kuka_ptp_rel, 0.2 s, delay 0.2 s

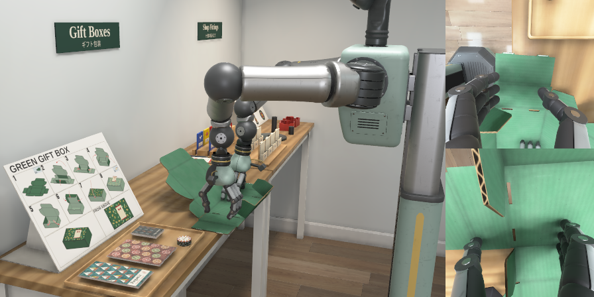R joints 84 26 -109 101 -67 -16 75, 499 -100 798, 13 2 -99, 3 100 2, 126, tips 0 -76 145, 23 75 146, 0 74 147, -23 74 147. L joints 94 33 -116 108 -69 -5 -19, 467 175 831, 0 6 -100, 100 -6 -1, 66, tips 0 41 145, 23 -43 147, 0 -43 146, -23 -43 146. Torso joints 734. Base. Camera -15 1545 1408, 32 -91 -25, -94 -33 2

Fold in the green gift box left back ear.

R: PTP_REL {A1 0.07, A2 0.04, A3 0.04, A4 0.09, A5 -0.08, A6 0.04, A7 0.06}
R: GRIP(117.7)
R: SET_thumb({thumb_x 0.0, thumb_y 1.1, thumb_z -0.5})
L: PTP_REL {A1 -0.86, A2 -3.51, A3 -0.18, A4 -7.88, A5 -0.09, A6 2.27, A7 -3.87}
L: GRIP(103.9)
L: SET_thumb({thumb_x 0.0, thumb_y 7.8, thumb_z 0.0})
L: SET_index({index_x 0.0, index_y -7.1, index_z 0.1})
L: SET_middle({middle_x 0.0, middle_y -7.1, middle_z 0.1})
L: SET_ring({ring_x 0.0, ring_y -7.2, ring_z 0.1})
